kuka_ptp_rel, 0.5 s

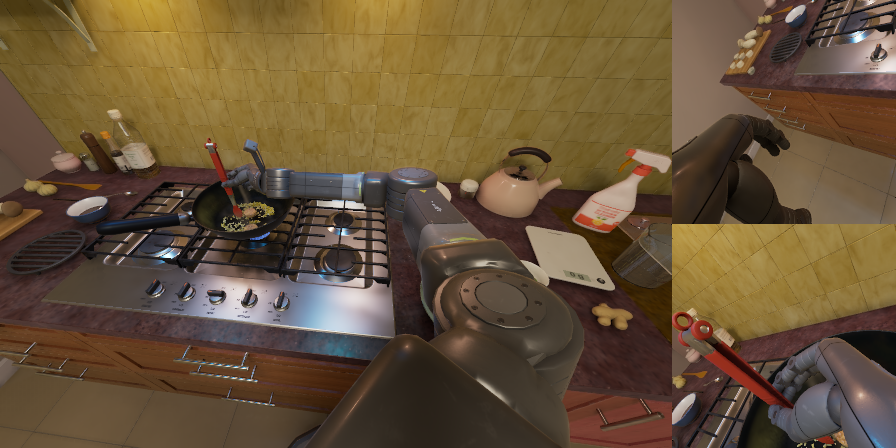R joints 71 50 -79 82 19 -29 144, 700 -274 187, 67 64 -37, 67 -74 -5, 6, tips 15 35 124, 23 56 125, 6 57 124, -10 43 56, -22 42 51. L joints 90 79 -75 133 70 -80 55, 384 293 223, 0 0 -100, -100 0 0, 68, tips 15 -5 125, 24 -88 125, 7 -89 126, -10 -41 66, -22 -39 59. Torso joints 380. Base. Head -46 42. Camera 51 -59 569, 52 -53 -67, -72 -70 0

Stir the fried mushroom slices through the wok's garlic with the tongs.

R: PTP_REL {A1 4.27, A2 -2.66, A3 -5.18, A4 -10.06, A5 6.24, A6 6.96, A7 -3.76}
R: GRIP(0.0)
L: PTP_REL {A1 -0.02, A2 0.10, A3 -0.01, A4 0.02, A5 0.02, A6 0.07, A7 -0.05}
L: GRIP(68.2)
